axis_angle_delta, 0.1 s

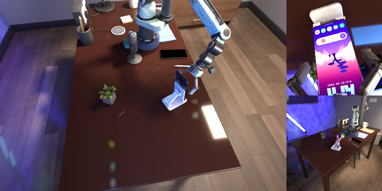R 268 392 110, 53 -23 -82, 40 92 0, 92. Camera 703 505 677, -43 -33 -84, -59 81 -2

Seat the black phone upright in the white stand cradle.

position: -2.2 0.7 1.5; rotation: -0.48 -0.87 -0.07 0.1
